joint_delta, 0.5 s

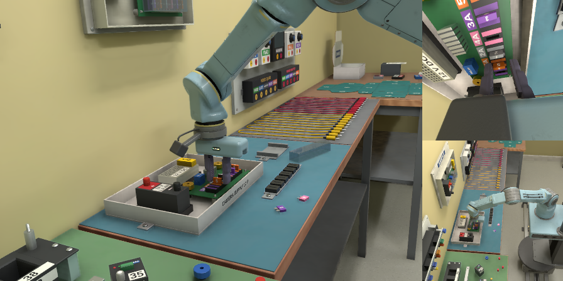R joints -41 58 -41 89 29 59 59, 614 163 41, 0 0 -100, -100 3 0, 28. Torso joints 517. Base. Camera 230 855 342, 47 -84 -27, -88 -47 -6

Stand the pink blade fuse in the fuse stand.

R481464488523467495479500
